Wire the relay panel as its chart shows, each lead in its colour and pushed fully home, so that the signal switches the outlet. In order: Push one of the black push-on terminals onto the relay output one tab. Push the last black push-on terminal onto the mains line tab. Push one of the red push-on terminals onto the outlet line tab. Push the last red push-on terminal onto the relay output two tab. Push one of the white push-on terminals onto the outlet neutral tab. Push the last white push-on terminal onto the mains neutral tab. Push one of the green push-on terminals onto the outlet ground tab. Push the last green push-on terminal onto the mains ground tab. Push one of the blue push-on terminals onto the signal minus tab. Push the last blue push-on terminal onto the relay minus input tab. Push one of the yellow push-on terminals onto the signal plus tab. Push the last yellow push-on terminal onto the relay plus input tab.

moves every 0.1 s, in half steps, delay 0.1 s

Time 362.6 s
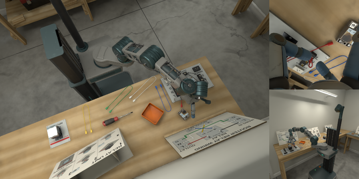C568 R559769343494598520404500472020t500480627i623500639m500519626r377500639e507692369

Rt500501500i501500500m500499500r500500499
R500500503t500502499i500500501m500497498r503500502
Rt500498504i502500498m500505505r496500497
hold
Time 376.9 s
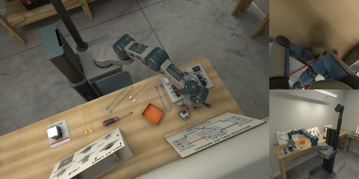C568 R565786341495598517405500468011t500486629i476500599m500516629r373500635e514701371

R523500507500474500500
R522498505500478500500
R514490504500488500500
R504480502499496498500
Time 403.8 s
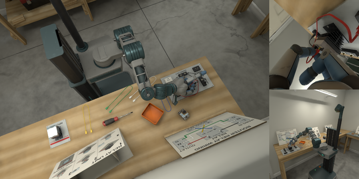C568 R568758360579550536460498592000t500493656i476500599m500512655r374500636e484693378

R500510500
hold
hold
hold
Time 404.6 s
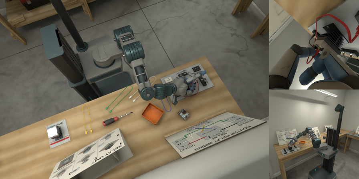C568 R568758360579550535460498592000t500493656i476500599m500512655r374500636e484693378

hold
hold
hold
R500500497503496495500
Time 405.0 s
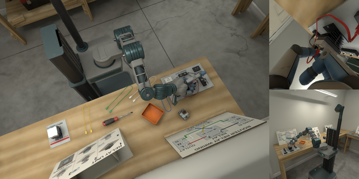C568 R568758360579550535460498592001t500493655i476500599m500513656r374500636e484692378

R499500496508494491500
R499502493508496491500
hold
R500500503
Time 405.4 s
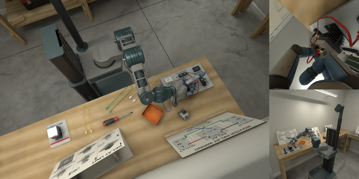C568 R568758359580545540457496590001t500493655i476500599m500513656r374500636e484695374

hold
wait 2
R498502501
R498504501
R500504500
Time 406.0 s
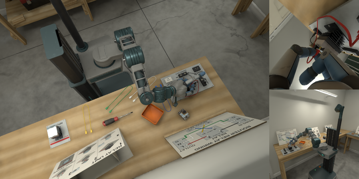C568 R568758359580544540457496590001t500493655i476500599m500513656r374500636e484696373

R500504500
R500506500
R500506500
R500508500
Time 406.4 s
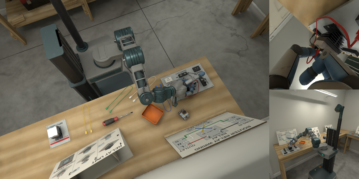C568 R567759359580544540457496590000t500493655i476500599m500513656r374500636e484696373

hold
hold
hold
R501508502
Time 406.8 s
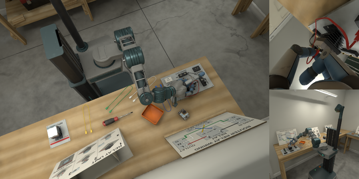C568 R567759359581544540457496590000t500493655i476500599m500513656r374500636e484696373

R503510500
R503512500
R503512500
R501512502
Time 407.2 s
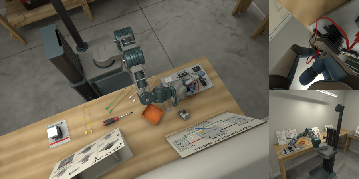C568 R568759359581544540457496590000t500493655i476500599m500513656r374500636e484697373

R501512502
hold
hold
hold
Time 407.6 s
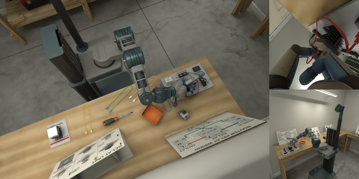C568 R568760359581544540457496590000t500494655i476500599m500513656r374500636e485697373

R500506500
R500502500
R500502500
R498502501
hold
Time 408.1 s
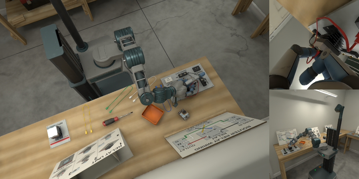C568 R568760359580544540457496590000t500494655i476500599m500513656r374500636e484697373

hold
Rt500489503m500506500
Rt500491499
Rt500491499m500506500
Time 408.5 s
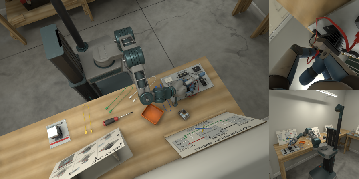C568 R568760359580544540457496590002t500493655i476500599m500514656r374500636e484697373

Rt500489499m500505500
Rt500489503m500501501
Rt500493503m500499501
Rt500498502
